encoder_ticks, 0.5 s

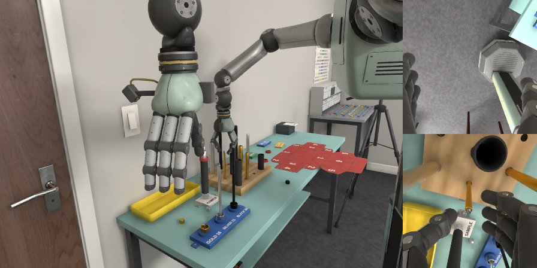R joints 93 44 -125 93 -57 1 -42, 524 -307 147, 0 0 -100, -100 -1 0, 31, tips 0 -25 145, 23 23 147, 0 23 147, -23 23 147. L joints 145 74 -142 121 -85 12 -138, 407 419 368, 0 0 -100, 0 -100 0, 126, tips 0 76 145, 23 -74 147, 0 -74 147, -23 -74 147. Torso joints 935. Base. Camera 241 795 524, 32 -91 -26, -95 -32 -4
3111,2547,622,3102,1397,2059,1570,31,0,-25,145,23,23,147,0,23,147,-23,23,147,3703,2885,432,3427,1085,2187,473,126,0,76,145,23,-74,147,0,-74,147,-23,-74,147,935,0,0,2048

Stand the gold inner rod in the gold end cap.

3068,2531,619,3066,1430,2047,1557,25,0,-22,145,23,21,147,0,21,147,-23,21,147,3703,2886,432,3427,1085,2187,473,126,0,76,145,23,-74,147,0,-74,147,-23,-74,147,935,0,0,2048
